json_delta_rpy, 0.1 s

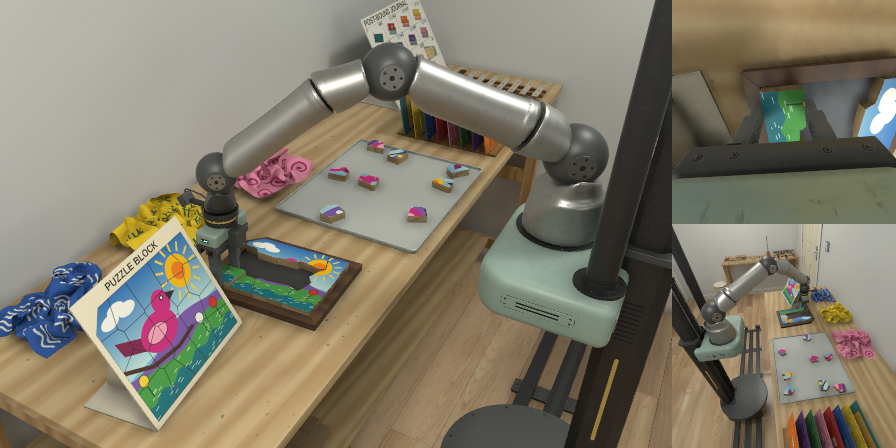R 602 346 835, 0 0 -100, 7 -100 0, 50. Base. Camera -132 1209 1651, 41 -74 -53, -87 -49 1

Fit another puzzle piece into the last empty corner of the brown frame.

{"arm": {"position": {"x": -0.4, "y": 0.4, "z": -2.1}, "grip": 0.42}}
